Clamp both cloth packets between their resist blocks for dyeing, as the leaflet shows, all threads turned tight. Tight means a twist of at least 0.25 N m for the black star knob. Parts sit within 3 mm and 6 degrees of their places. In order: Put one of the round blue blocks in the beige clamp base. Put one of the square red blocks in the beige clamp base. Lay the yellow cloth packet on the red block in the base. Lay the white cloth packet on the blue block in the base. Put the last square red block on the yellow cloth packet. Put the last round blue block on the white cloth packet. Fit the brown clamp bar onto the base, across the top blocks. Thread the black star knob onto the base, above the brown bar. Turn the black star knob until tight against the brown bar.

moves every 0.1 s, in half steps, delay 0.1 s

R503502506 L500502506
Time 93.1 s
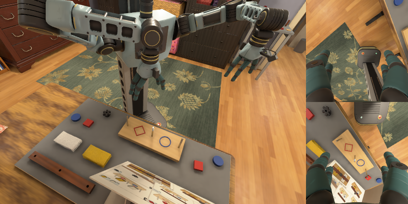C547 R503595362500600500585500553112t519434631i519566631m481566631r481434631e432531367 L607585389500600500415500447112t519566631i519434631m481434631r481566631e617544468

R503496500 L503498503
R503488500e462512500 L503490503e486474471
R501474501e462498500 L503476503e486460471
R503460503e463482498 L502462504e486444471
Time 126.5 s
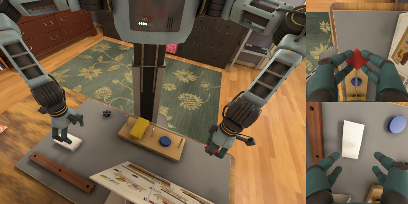C547 R420638334501600500529500596072t519456631i519544631m481544631r481456631e388533384 L570626316500600499460500408016t519516631i519484630m481484630r481517631e614529369

R473544500500520503500
R492528503 Lt500493498m501512496r501488496
hold
R503504506500500500500
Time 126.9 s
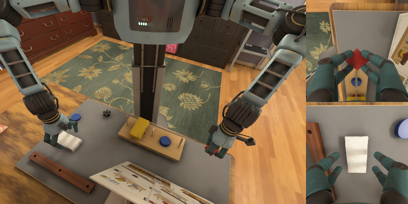C547 R415645333500600500541500591072t519456631i519544631m481544631r481456631e389535382 L570626316500600500460500408016t519516631i519484630m481484630r481517631e614529369

hold
hold
hold
R503512506
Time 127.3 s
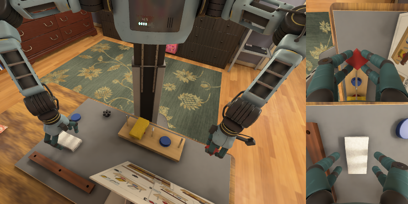C547 R415645333500600500541500591072t519456631i519544631m481544631r481456631e389535382 L570626316500600500460500408016t519516631i519484630m481484630r481517631e614529369

R503524506500498500500
R503534506500496500500e519528474
R504536507
R504530507
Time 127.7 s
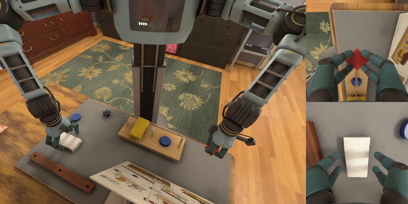C547 R415650333500600500539500592072t519456631i519544631m481544631r481456631e390537380 L570626316500600500460500408016t519516631i519484630m481484630r481517631e614529369

R504524507
hold
hold
hold
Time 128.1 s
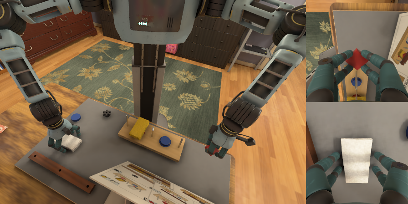C547 R415653333500600500539500592072t519456631i519544631m481544631r481456631e391539379 L570626316500600500460500408016t519516631i519484630m481484630r481517631e614529369

hold
Rt500512500i500489500m500489500r500511500
hold
Rt500511500i500489500m500489500r500511500
Rt500502499i500496499m500496499r500504499
Rt500505499i500492499m500492499r500508499
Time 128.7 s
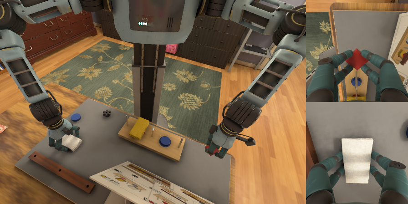C547 R415653333500600500539500592054t519466631i519536631m481535631r481465631e391539379 L570626316500600500460500408016t519516631i519484630m481484630r481517631e614529369

Rt500508499i500486498m500487498r500513498
R503494506t500509499
R504482507500498500500
R516468507500492500500
R536456506501484501500
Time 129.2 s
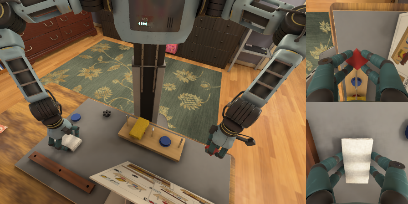C547 R416651333501600500538500593051t519467631i519534631m481534631r481466631e390538380 L570626316500600500460500408016t519516631i519484630m481484630r481517631e614529369

R562452506500474503500
R588450505501466501500
R604452506500458500500 Lt499493497i501510496m501511496r501488495
R613454505500454500500
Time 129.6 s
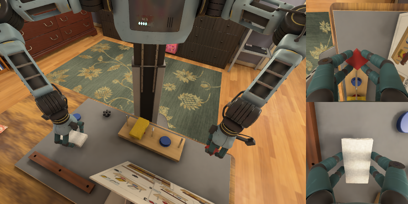C547 R428643333500600500521500598051t519467631i519534631m481534631r481466631e391536379 L570626316500600500460500408016t519516631i519484630m481484630r481517631e614529369

R616458507500454500500
R619462507500454500500e542500438
R619466507500454500500
R619468507500454500500
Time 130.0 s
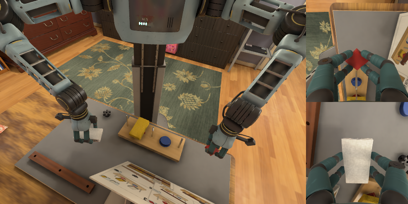C547 R447636333500600499494501600051t519467631i519534631m481534631r481466631e396536370 L570626316500600500460500408016t519516630i519484630m481484630r481516630e614529369

R618470506501454501500
R619470504501454499500
R619470504501454499500
R620470506501454499500
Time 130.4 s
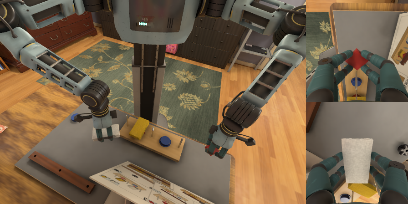C547 R466631333500600500468500595051t519467631i519534631m481534631r481466631e407537360 L570626316500600500460500408016t519516630i519484630m481484630r481516630e614529369

R619472507500454500500e580498443
R622474507500454500500
R620474506500454500500
R620474506500454500500
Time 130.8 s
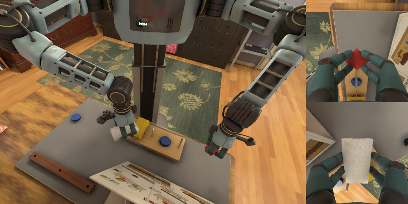C547 R486626334499600500444500583051t519467631i519534631m481534631r481466631e422537350 L570626316500600500460500408016t519516630i519484630m481484630r481516630e614529369

R620476506500454500500
R620478506500454497500
R620482506500454497500
R620484506500454497500
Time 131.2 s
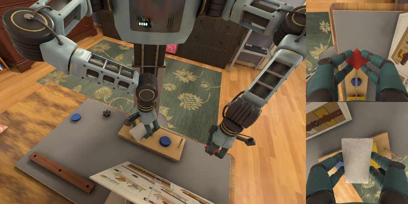C547 R506622334499600500424500565051t519467631i519534631m481534631r481466631e439537345 L570626316500600500460500408016t519516630i519484630m481484630r481516630e614529369

R615488506500456500500
R604496506500460500500
R581506504499468499500
R555518502499478499500
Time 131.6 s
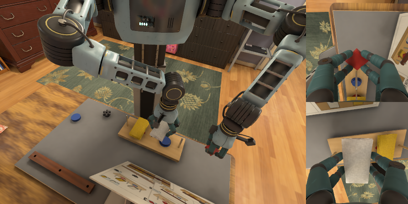C547 R524621335499600500411499545051t519467631i519534631m481534631r481466631e455539344 L570626316500600500460500408016t519516630i519484630m481484630r481516630e614529369

R531520502499488499500
R514516502
hold
hold
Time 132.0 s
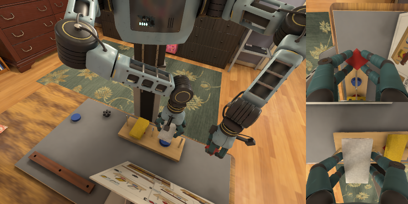C547 R527624335500600500408500540051t519467631i519534631m481534631r481466631e459541345 L570626316500600500460500408016t519516630i519484630m481484630r481516630e614529368

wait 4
R501502501
hold
hold
hold
